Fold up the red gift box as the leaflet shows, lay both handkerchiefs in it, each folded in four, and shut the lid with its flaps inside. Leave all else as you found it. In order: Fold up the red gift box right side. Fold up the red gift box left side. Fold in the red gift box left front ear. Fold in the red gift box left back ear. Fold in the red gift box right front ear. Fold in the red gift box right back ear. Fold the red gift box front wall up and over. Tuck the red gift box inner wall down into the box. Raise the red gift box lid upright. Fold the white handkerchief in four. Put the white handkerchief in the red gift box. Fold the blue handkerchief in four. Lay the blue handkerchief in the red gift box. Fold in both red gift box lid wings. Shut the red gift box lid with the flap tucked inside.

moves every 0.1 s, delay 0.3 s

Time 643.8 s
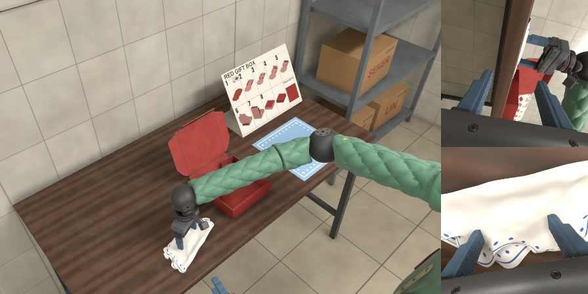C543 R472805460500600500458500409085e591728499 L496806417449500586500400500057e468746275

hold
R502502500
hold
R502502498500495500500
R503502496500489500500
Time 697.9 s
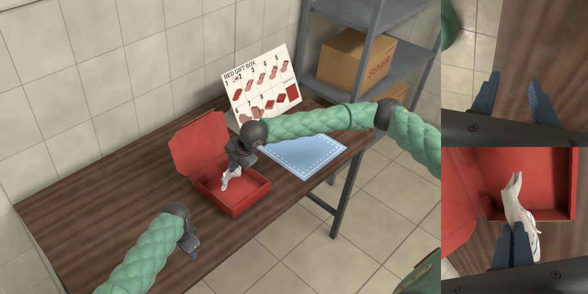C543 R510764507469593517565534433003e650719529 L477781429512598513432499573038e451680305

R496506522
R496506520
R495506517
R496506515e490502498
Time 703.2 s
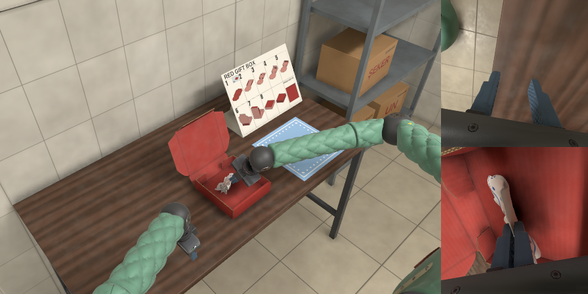C543 R513794518456584530559553439003e661733526 L477781429512598513432499573038e451680305

R507507494499500499500
R506507495498500499500
R506506495
R505505496499500499500
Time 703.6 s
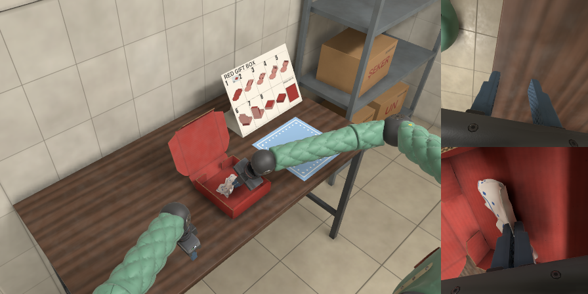C543 R515797516458586528560550438003e662735526 L477781429512598513432499573038e451680305

R505505496499500499500
R504505497499500499500
R503504497
R502502498
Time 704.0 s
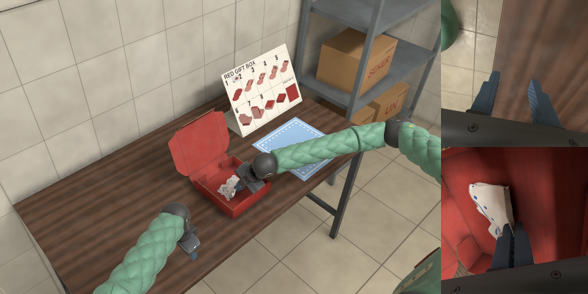C543 R517800514459587527561548437003e663736525 L477781429512598513432499573038e451680305

hold
hold
hold
hold
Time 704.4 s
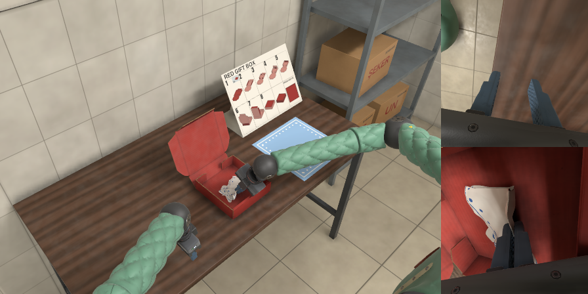C543 R518802513459587526561547437003e663737525 L477781429512598513432499573038e451680305

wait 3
R501499499500500500512
R501498499500500500516
R501497499
R502496500
R502496500
R502496499
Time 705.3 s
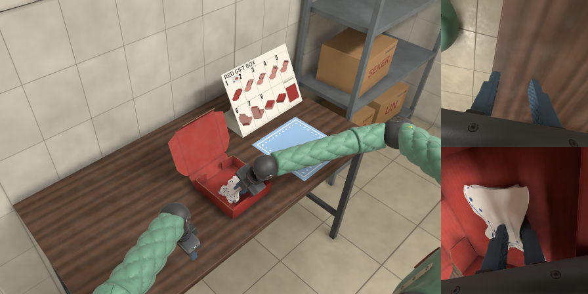C543 R518802513459588526561547437019e663737525 L477781429512598513432499573038e451680305

R502494498
R504492498
R505490497
R507488496e499494502 L502498501
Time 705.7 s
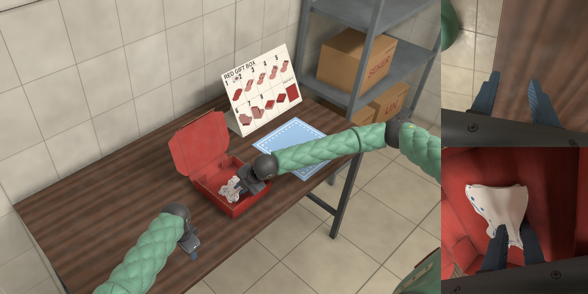C543 R518801513459588526561547437019e663736525 L477781429512598513432499573038e451680305

R507486496 L507496506
R508485496500500500506 L513495512499500501500
R508486495 L517495516e500498530
R509484496499500499508 L519495518498500501500e501495534
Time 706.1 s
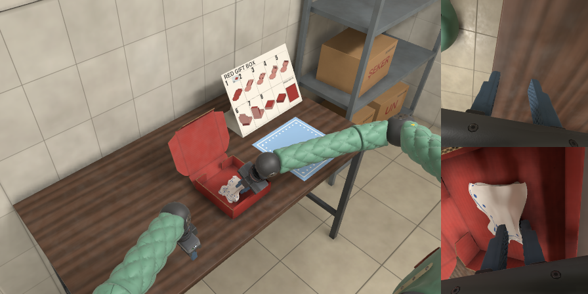C543 R520797512459587526561548437019e665735526 L477780430512598513432499573038e451680305

R511483498498500497500 L518494519
R515483500497501495503 L518494519499500502500
R517481500497502495500 L519494519
R519483500496502494503 L519495519499500501500
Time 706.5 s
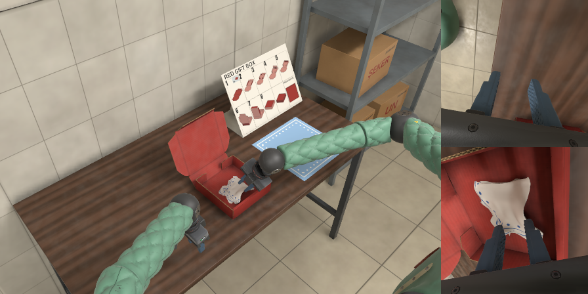C543 R523791510460588526562546436027e667732527 L483779436511599511432500573038e451677314

R521485502496502493500 L519496520499500501500e504498536
R521488504496502493500 L520496521499500501500
R522493504496502493500 L520497520499500502500
R522497504496501493503 L520499520
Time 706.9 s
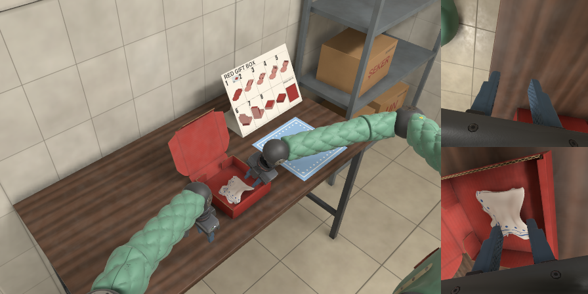C543 R530784511468592522563538433033e670728528 L491777445509599509432499573038e452676324

R523498505496500494500 L519498521499500501500
R523498506495500495500 L519498521499500501500e508502536
R524499506495500494500 L520498521499500502500e509500536
R525499507496501494500 L520499521499500502500e510501536
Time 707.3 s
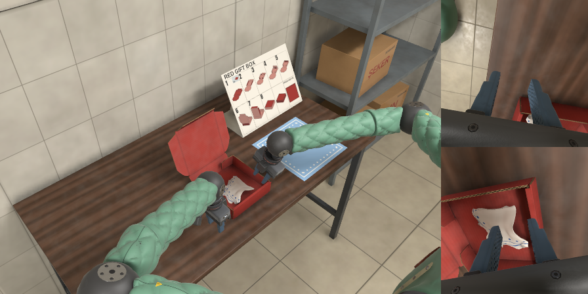C543 R539782513478596517565528430036e674724529 L499777454507599508432499573038e454675337

R524499507496500494500 L519500520499500501500
R524499508496500495503 L518500521499500501500
R524499509496500495500e510495500 L517500520499500501500
R524500509496500495504e509494500 L518500520499500501500
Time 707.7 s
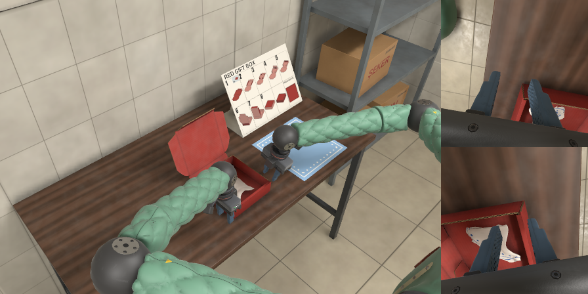C543 R549783516485598511567518428036e681722530 L507777463505600506432499573038e457674350

R523499510496500495500 L518501520499500502500
R523500510496500495500 L518502520499500502500
R523500510496500495500 L517502519499500501500e514505531
R521500509497500495500 L516501519499500501500
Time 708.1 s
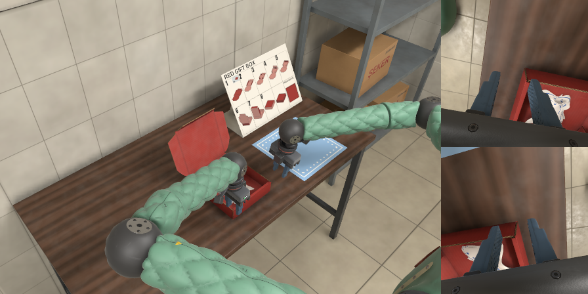C543 R559783520492600505568509427036e688719530 L514777472503600504432500573038e461674362

R512499504 L516501518499500501500
R505498501 L516502517499500501500
L514502517499500501500
L512502515
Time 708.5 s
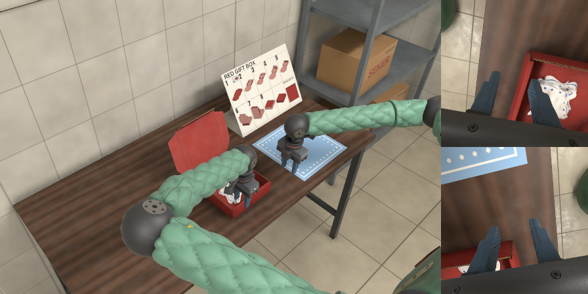C543 R568784525499600500568501427040e694717529 L521779481501600502432500573038e467674374

L508501509500500501500
hold
L501498499
hold
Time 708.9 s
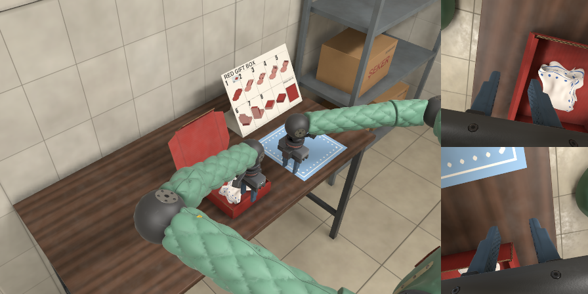C543 R568784525499600500568500427040e695717529 L527780488500600500432500573038e471676383

hold
hold
R499499499 L499499498
R499498498 L499499497e502504504
R499498498 L499499497e503502505
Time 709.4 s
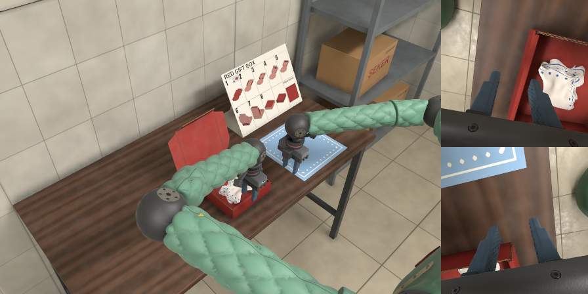C543 R568783525499600500568500427040e695717529 L527780488500600500432500573038e472676384

Le502504504
hold
hold
B500499500
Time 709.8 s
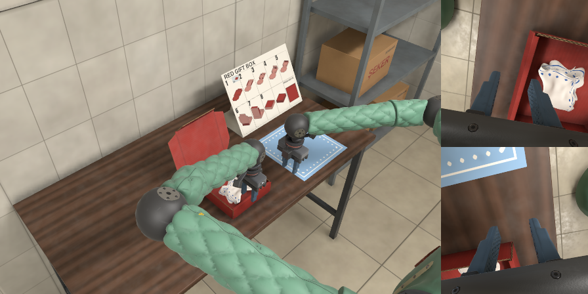C543 R568784525499600500568500427040e694717529 L527781488500600500432500573038e472676384

B500494501
B500488501
B499481501
B499475500
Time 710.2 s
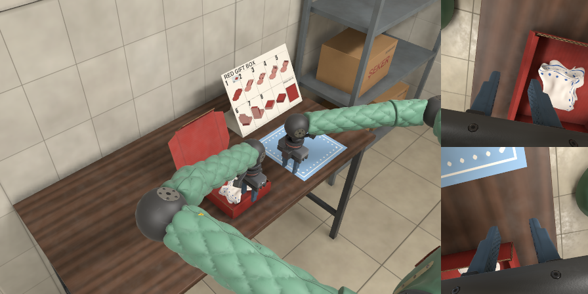C543 R568784525499600500568500427040e694717529 L527781488500600500432500573038e472676384

B499469500
B499464501
B499458501
B500455501
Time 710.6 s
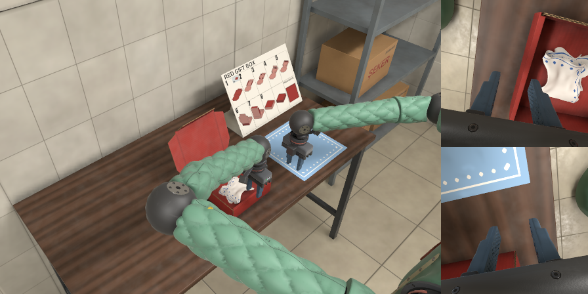C543 R574784531499600500568500427040e700717534 L533780494500600500432500573038e478676389

B499450500
B499448501
B499445501
B499445501
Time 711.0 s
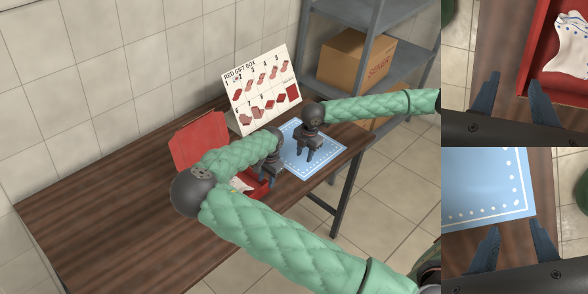C543 R586783543499600500569500427040e711717546 L545780506500600500431500573038e489676400

B499443501
B499444501
B499446501
B499446501
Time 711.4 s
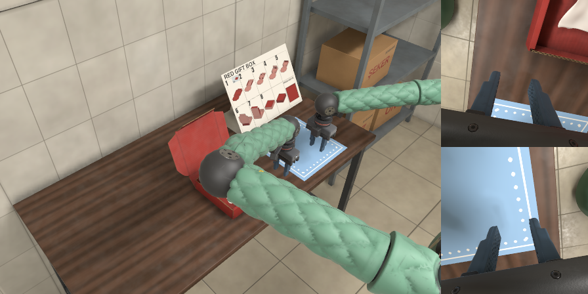C543 R602784558499600500569500427040e726717561 L561781521500600500431500572038e505676415

B499449501
B499453500
B499456500
B499462501
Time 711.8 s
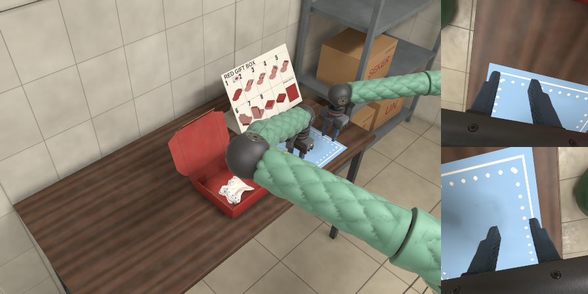C543 R617784574499600500569500428040e741717577 L576781536500600500431500572038e521676430

B499467501
B499474501
B500479500
B500486500
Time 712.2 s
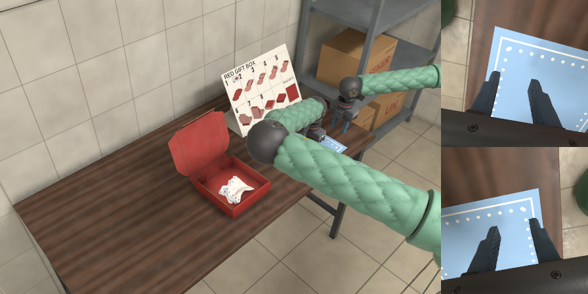C543 R629784586499600500569500428040e754717590 L588781548500600500431500572038e534676442

B500493500
hold
hold
hold
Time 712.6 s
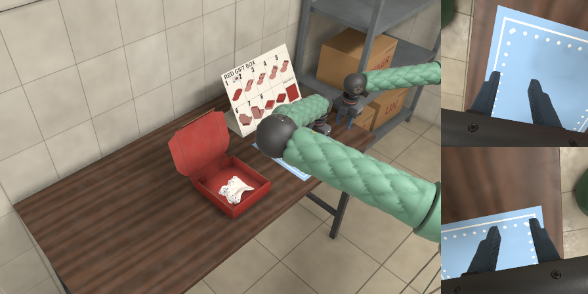C543 R634784591499600500569500428040e760717597 L594781553500600500431500572038e540676448

hold
hold
R496502497 L496503497
R490505495500500500497 L490507495
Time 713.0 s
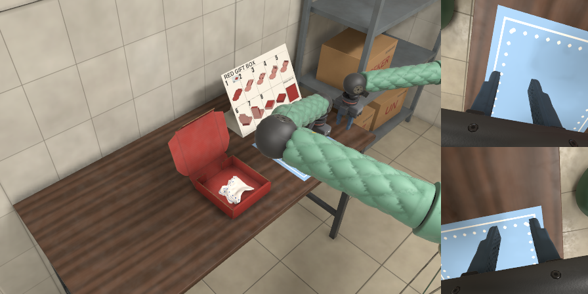C543 R634783591499600500569500428040e761717597 L593780553500600500431500572038e541676448

R487508493 L486511494
R487509494500501500500 L486512494500501500497
R488510494 L487513494
R490510495500501500496 L489513494500501500500
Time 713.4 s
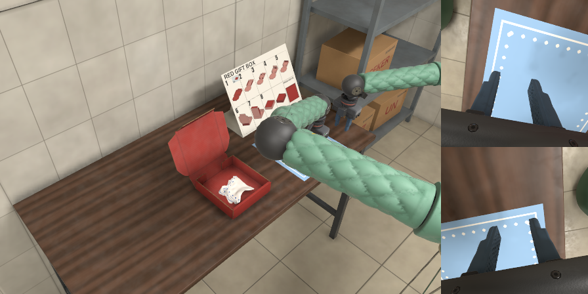C543 R632785590499600500569500428037e759718597 L591783553500600500431500572038e540677448

R492512494 L491514494500501500496e500514502
R493513494 L492515494500501500496e500514502
R494513495501501500500 L493515495e501513503
R495513495 L494516495
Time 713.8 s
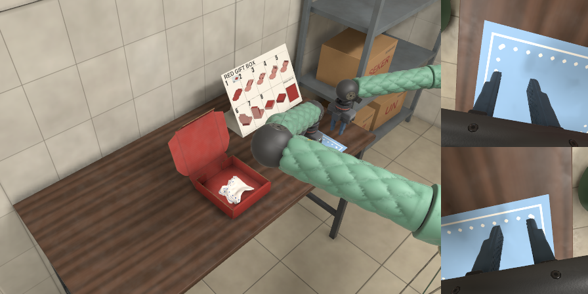C543 R627790588500600500568500427033e754721597 L586789551500600500432500573033e538681445

R496514494 L496516495
R497513495500500500497 L497515495
R498513497 L497515495
R499512498 L498514496
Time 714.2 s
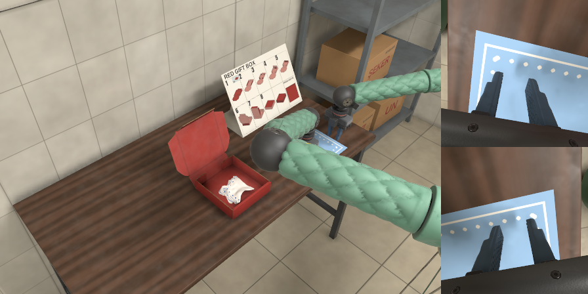C543 R625797586500600500568500426033e751724596 L583796549500600500432500573031e538684444

R499507498 L499508498
L500501499
hold
hold
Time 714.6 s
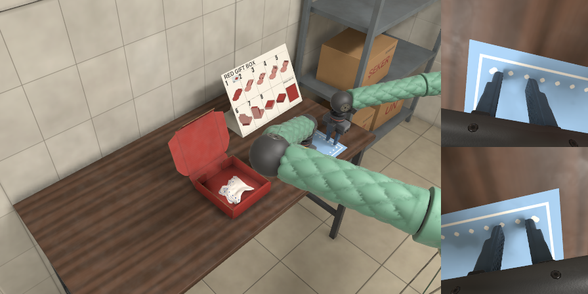C543 R624802586500600500568500426030e749727596 L582802548500600500432500573031e537688444

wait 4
R501498499
L501498500
hold
R500498499
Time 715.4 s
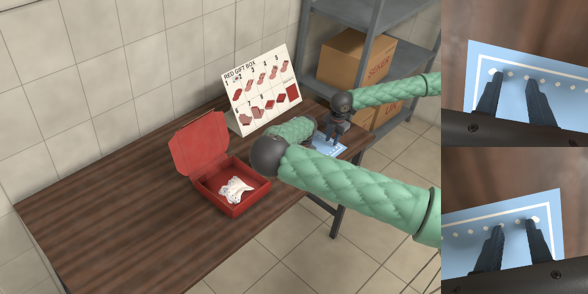C543 R624803586500600500568500426030e749728596 L582803548500600500432500573031e537689444

L500499498
hold
R500501499e493500500 L500502498
R500504499 L500504499
R500505499 L500505499
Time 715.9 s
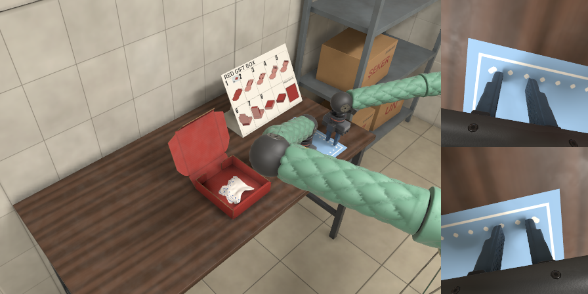C543 R624802586500600500568500426030e749727596 L582803548500600500432500573031e537689444

R501505498 L500505499
R500503498 L501504498
R500502498 L501502498
L500503498500500500497
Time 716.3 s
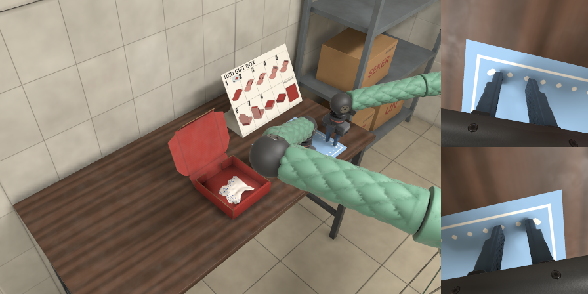C543 R624804586500600500568500426030e749727596 L582804548500600500432500573031e538690445

hold
hold
hold
hold
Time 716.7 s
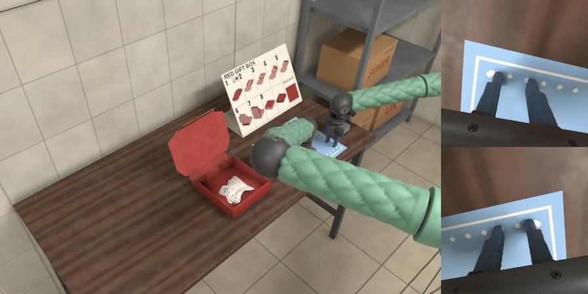C543 R624805586500600500568500426029e748728596 L582805548500600500432500573029e538690445

R501502498 L502503497
R503502496 L503503496
R505501494 L504503494
R506501492 L506503492e502502504
R507502492 L507503491500500500503e502503503
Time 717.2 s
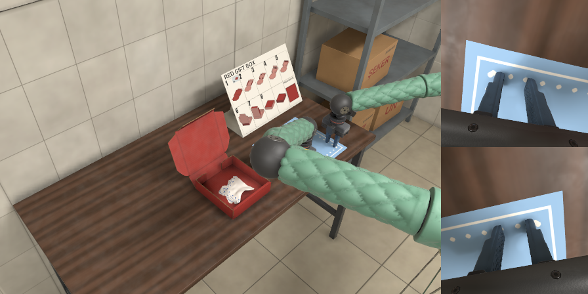C543 R624805586500600500568500426029e748728596 L583805548500600500432500573028e538691445

R507502492 L507503491
R507502491 L507503490
R508502490 L508503489500500500497
R508502490 L508503489
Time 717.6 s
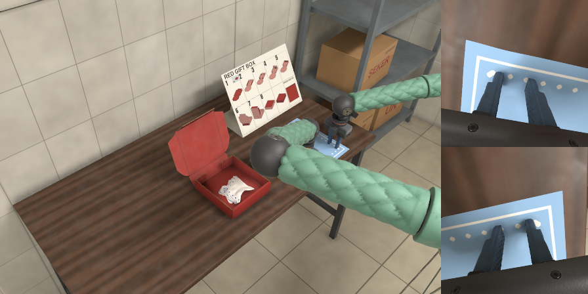C543 R626805583500600500568500426029e750728596 L585805546500600500432500573031e537689445

R508502491 L508503489
R508502490 L507503490500500500503
R508502490 L507503490
R508502491 L507503490
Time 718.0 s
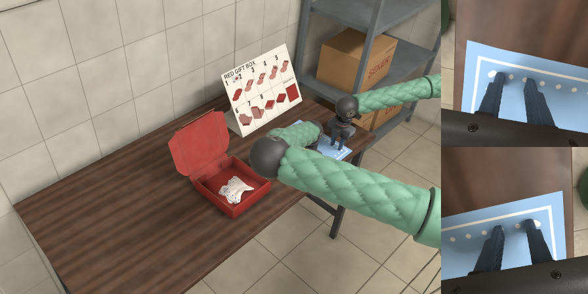C543 R629805580500600500568500426029e753728595 L588805543500600500432500573027e537689443

R508502491 L508503490
R507502491 L507503491
R506502492 L506503491e502502503
R505502494 L505503492e502504504
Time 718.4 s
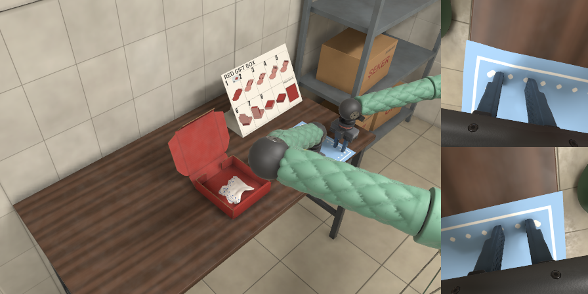C543 R632805577500600500568500426029e755728595 L590805540500600500432500573030e536689442

R505502494 L505503494e502506503
L503503496e502506504
Le502506504
hold
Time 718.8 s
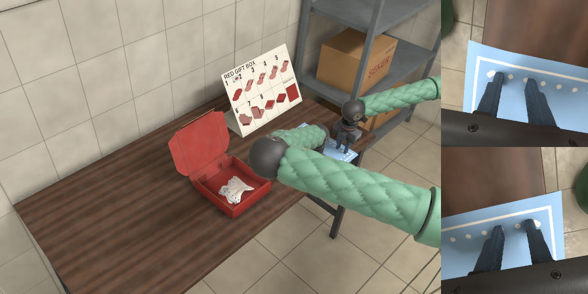C543 R634805575500600500568500426029e757727595 L592805537500600500432500573030e536688442

hold
R500499499 L500500498
R500496499 L501497498
R500489498 L501490498
R501481498501500501503 L501482498501500501503
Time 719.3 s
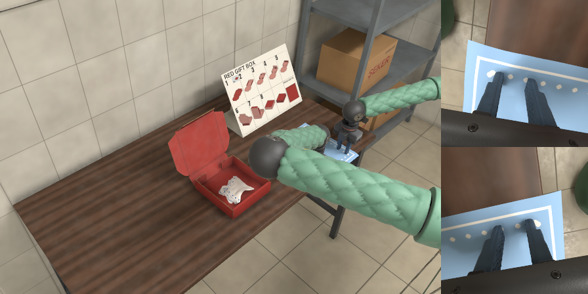C543 R635805574500600500568500426029e757728595 L593805537500600500432500573030e536688442

R503479497503499504500 L501479495505501502500
R506481496505499508504 L503481492508501504505
R507483495506499510500 L503483491511501505500
R507484495506499511503 L503484492512501506503e496490490
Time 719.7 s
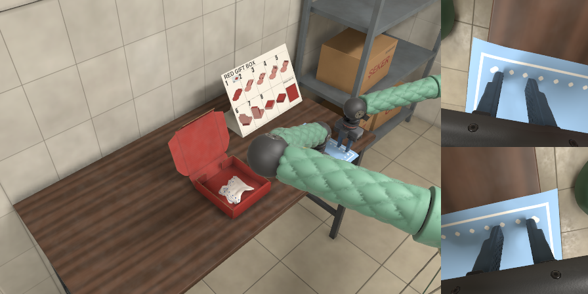C543 R635800574499600501568501426033e758726595 L593801537499600501432499574030e536686441

R506486495506499511500e521494497 L503487492512501506500e497492490
R507487495507499512503 L503487492512501506503
R507487495508499512500 L503488491512501506500
R508489494508499512503 L504490490513501506504
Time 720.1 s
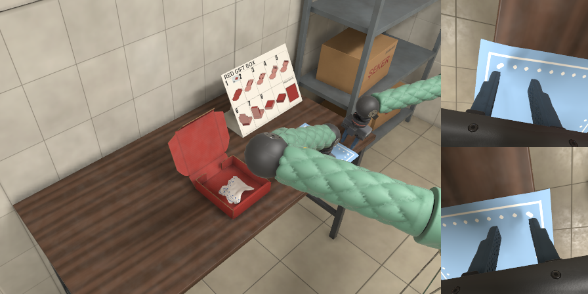C543 R637794573485598509568517428039e767724594 L594794534492598517434482573038e533680435

R507490494507498513500 L504490491513501506500
R507491494507498513503 L504492491514501506500
R508493494508499513500 L504494491514501507500
R508496494509499513500 L504496491513501507500e496515492
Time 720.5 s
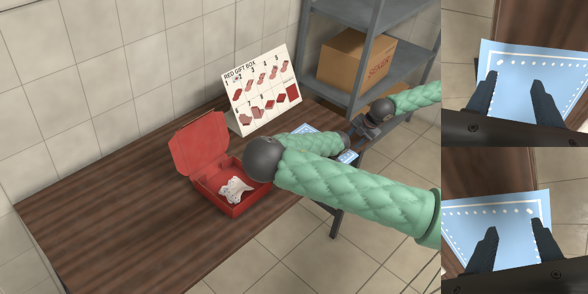C543 R640789571468593519564536432045e778721592 L596790530484593534437464569045e531678430

R508499494510499512500 L504498491512501509500e498517497
R509500494511499511500 L504500490512501510503e500520500
R509502494511500511500 L505503489512500511500e499523502
R509505494511500511500 L505505489512500511500
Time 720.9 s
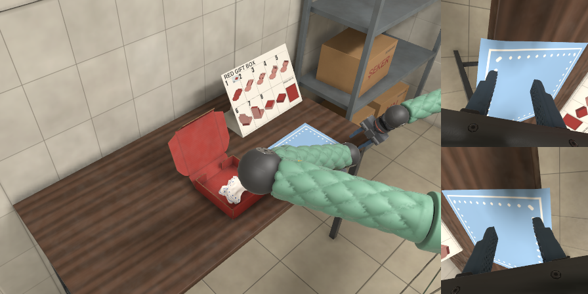C543 R644787569451582528557555439048e789721589 L597788527476583551443446561045e528683424

R509507493512500511500 L505507489512500511500
R509509493512500510500 L505509489512500511500
R509509493512500510500 L504510490512500510500e504528506
R508510494512500511500 L504510490512500510500e505529506
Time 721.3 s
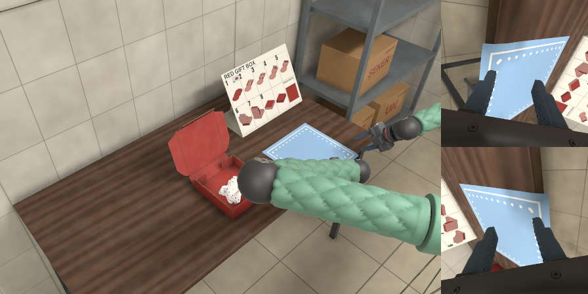C543 R647789567439568539547572449048e796723585 L599789523464568564453428551048e528691424

R507510494512500511500 L504510491511500510500e505536501
R506510494512500511500 L505510492511500511500e504547493
R504508495511500510500 L504509494511500510500e505549488
R504508496511500510500 L503509495511500510500e506549486
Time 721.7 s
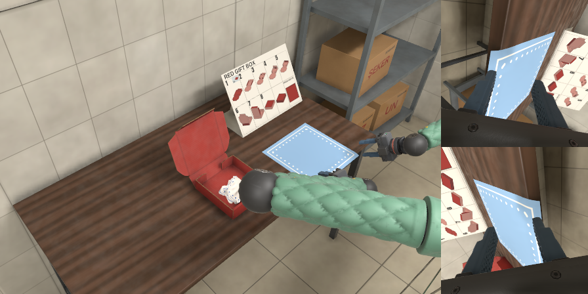C543 R651794565430551550535585462048e801728581 L601794520455551574465414538048e529703425

R503508496511500510500 L502508496511500510500e507546485
R503509496510500509500 L502509496511500510500e508543485
R502508496510500509500 L503509496511500509500e509541484
R502509497510500509500 L503509496510500509500e510539484
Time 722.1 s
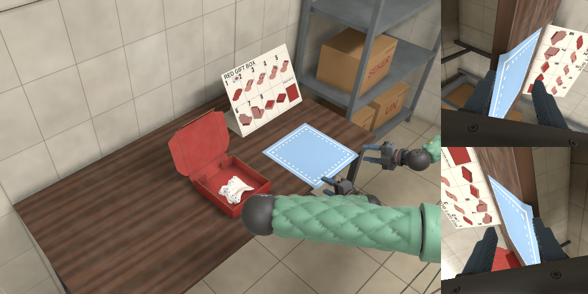C543 R653798563424532556522595476048e803734577 L602798518449532580478406524048e531722421

R502509496509500509500 L502509497509500509500e510537483
R501508498509500508500 L501509497509500508500e510533484
R499506500507500506500 L499507500507500506500e507522491
R496504502 L497505503504500503500
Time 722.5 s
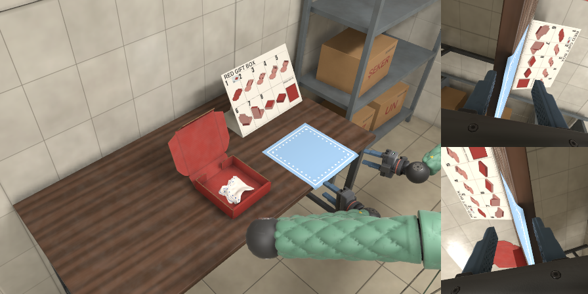C543 R654802562421514559509599490048e803741575 L604802517446514583491401510048e535739414

R495503504502501502500 L496503505503500502500
R494502504502501502500 L496503505502500502500
R493501504502500502500e490505503 L495501506
R493499504 L495499506501500501500
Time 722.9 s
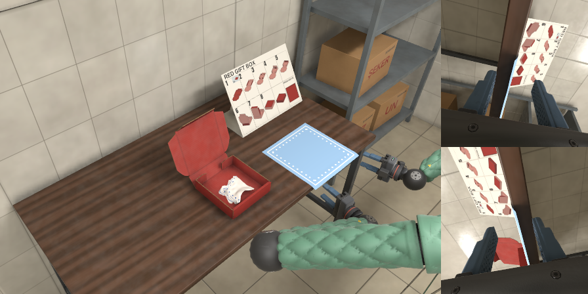C543 R653805563420504560502600497048e801747573 L603805518445503584498400502048e538749410

R492498504 L495498506
R493498504501500500500 L495498507
R493498505 L495498507
R493499505 L495499507e500496506
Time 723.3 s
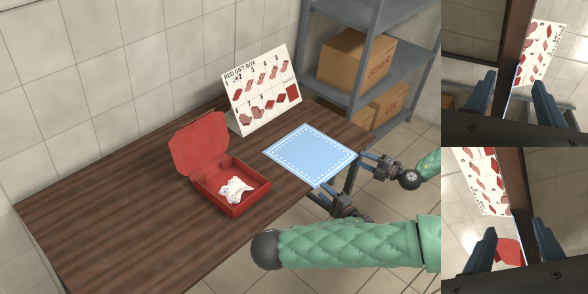C543 R650806565420500560500600499048e798748574 L601806520445500584500400500048e538749411

R492499504 L496499507
R493498504 L496498506
R496498502 L497499503
hold
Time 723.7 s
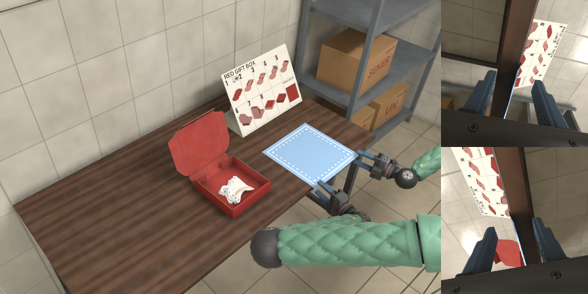C543 R647806567420500560500600500048e796749574 L599806524445500584500400500048e538749412

hold
hold
R500499499500500500486 L500498498500500500486
R500498499500500500473 L500498499500500500473
L500497499
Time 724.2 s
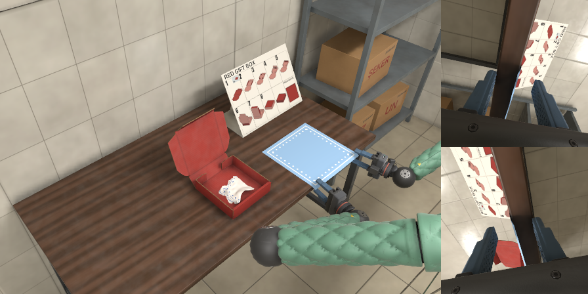C543 R645806569420500560500600500048e795750574 L598806525445500584500400500048e538748413

R500497499
hold
R499498499500500500489 L500498499501500500488
hold
hold
